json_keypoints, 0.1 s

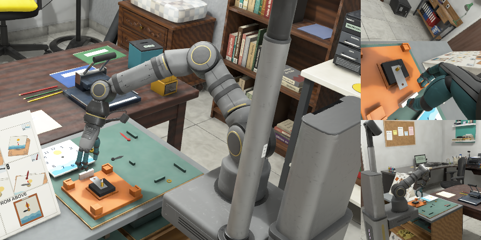R 455 221 86, 5 -11 -99, -37 92 -12, 39, tips 13 13 104, 17 65 105, 3 65 105. Base. Camera -593 960 974, 60 -63 -49, -68 -73 10
{"arm": {"points": [448.9, 234.4, 204.7, 465.9, 193.7, 89.2, 443.8, 248.3, 82.0], "thumb": [13.0, 12.8, 104.4], "index": [17.4, 64.7, 105.3], "middle": [3.4, 64.6, 105.2]}, "base": [0.0, 0.0, 0.000]}

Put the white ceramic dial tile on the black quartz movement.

{"arm": {"points": [465.6, 239.2, 202.5, 499.1, 199.5, 90.8, 464.0, 241.1, 79.3], "thumb": [13.0, 14.6, 104.4], "index": [17.4, 63.1, 105.3], "middle": [3.4, 64.2, 105.1]}}
